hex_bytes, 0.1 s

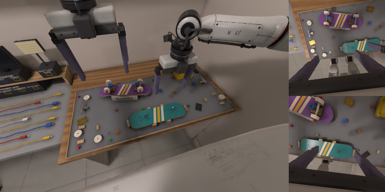R 121 365 335, -1 100 0, 96 1 28, 128. L -129 219 272, 0 100 0, 96 0 28, 128. Base. Camera 1348, 0 79 62, 100 0 0

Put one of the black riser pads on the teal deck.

800800800800800800000800800800800800800000805800800
